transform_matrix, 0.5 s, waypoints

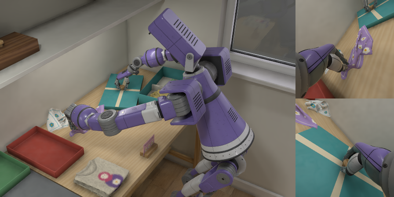R 671 -280 40, 0 2 -100, 92 40 1, 17, tips 15 34 123, 20 64 125, 4 68 124, -12 62 122. L 669 197 49, 5 -5 -100, -73 68 -7, 0, tips 14 -46 123, 22 -55 127, 4 -42 123, -13 -47 122. Base. Camera -444 1368 1281, 41 -73 -55, -87 -49 0
right matrix: -0.399 0.917 0.000 0.671 0.917 0.399 0.025 -0.280 0.023 0.010 -1.000 0.040; gripper: 0.017; thumb: 0.015 0.034 0.123; index: 0.020 0.064 0.125; middle: 0.004 0.068 0.124; ring: -0.012 0.062 0.122
left matrix: -0.679 -0.733 0.049 0.669 -0.734 0.677 -0.048 0.197 0.002 -0.069 -0.998 0.049; gripper: 0.000; thumb: 0.014 -0.046 0.123; index: 0.022 -0.055 0.127; middle: 0.004 -0.042 0.123; ring: -0.013 -0.047 0.122
base: 0.000 0.000 0.000

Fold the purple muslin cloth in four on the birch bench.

right matrix: -0.400 0.917 0.005 0.670 0.917 0.399 0.024 -0.281 0.020 0.015 -1.000 0.037; gripper: 0.002; thumb: 0.017 0.058 0.113; index: 0.020 0.048 0.119; middle: 0.005 0.058 0.120
left matrix: -0.702 -0.711 0.047 0.667 -0.712 0.700 -0.051 0.218 0.003 -0.069 -0.998 0.057; thumb: 0.019 -0.075 0.108; index: 0.019 -0.031 0.116; middle: 0.005 -0.037 0.120
